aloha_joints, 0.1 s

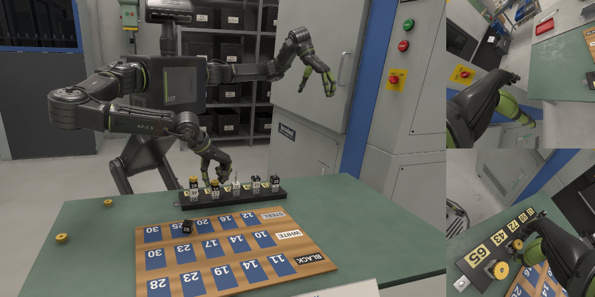R joints 78 52 -92 107 98 -49 -32, 433 -125 83, 0 -1 -100, 18 98 -1, 34, tips 15 22 124, 24 71 125, 6 71 126, -10 40 66, -21 39 59. L joints 93 64 -62 103 76 -90 35, 501 329 336, 0 0 -100, -100 0 0, 96, tips 15 12 123, 21 -106 124, 4 -106 125, -13 -107 122, -28 -104 102. Torso joints 351. Base. Camera 994 -674 480, -65 68 -34, 71 70 3
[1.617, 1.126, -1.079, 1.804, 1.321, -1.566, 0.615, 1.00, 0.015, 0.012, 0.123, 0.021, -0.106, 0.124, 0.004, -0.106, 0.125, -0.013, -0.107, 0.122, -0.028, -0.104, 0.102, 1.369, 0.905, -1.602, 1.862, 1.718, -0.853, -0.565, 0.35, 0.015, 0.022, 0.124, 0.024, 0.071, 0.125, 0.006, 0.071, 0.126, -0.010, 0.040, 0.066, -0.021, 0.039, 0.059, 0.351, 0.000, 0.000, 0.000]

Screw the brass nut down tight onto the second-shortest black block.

[1.615, 1.127, -1.079, 1.805, 1.321, -1.563, 0.615, 1.00, 0.015, 0.012, 0.123, 0.021, -0.106, 0.124, 0.004, -0.106, 0.125, -0.013, -0.107, 0.122, -0.028, -0.104, 0.102, 1.312, 0.801, -1.498, 1.678, 1.932, -1.119, -1.080, 0.25, 0.015, 0.026, 0.124, 0.024, 0.067, 0.125, 0.006, 0.065, 0.126, -0.010, 0.040, 0.065, -0.021, 0.039, 0.060, 0.352, 0.000, 0.000, 0.000]
